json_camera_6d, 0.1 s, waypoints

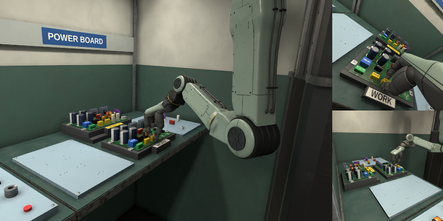R -53 106 924, -7 96 26, -77 -22 59, 0, tips 20 44 148, 22 71 150, 8 54 76, -13 51 68. Camera 370, 4 -97 -24
{"arm": {"position": [-0.053, 0.106, 0.924], "rotation": [-0.629, 0.160, -0.761, -0.774, -0.221, 0.594], "gripper": 0.000, "thumb": [0.020, 0.044, 0.148], "index": [0.022, 0.071, 0.150], "middle": [0.008, 0.054, 0.076], "ring": [-0.013, 0.051, 0.068]}}

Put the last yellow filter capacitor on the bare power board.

{"arm": {"position": [-0.053, 0.108, 0.924], "rotation": [-0.629, 0.160, -0.761, -0.774, -0.221, 0.594], "gripper": 0.000, "thumb": [0.021, 0.052, 0.145], "index": [0.023, 0.062, 0.147], "middle": [0.008, 0.054, 0.076], "ring": [-0.013, 0.051, 0.068]}}
